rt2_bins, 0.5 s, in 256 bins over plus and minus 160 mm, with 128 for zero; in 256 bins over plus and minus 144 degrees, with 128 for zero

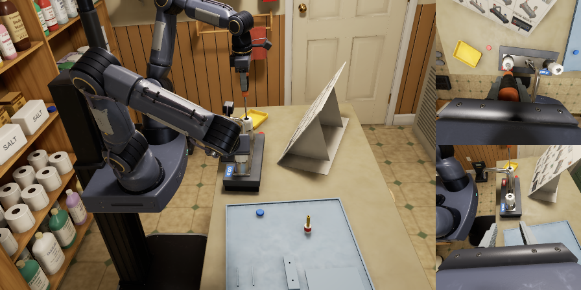R 391 -250 284, -1 71 -71, 100 1 0, 48. L 414 142 297, 0 0 -100, -5 -100 0, 29. Base. Camera 488 -1055 867, -14 81 -57, 99 10 -10

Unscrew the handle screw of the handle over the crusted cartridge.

0 128 128 128 128 128 128 143 129 128 122 128 128 159 255 128 128 128
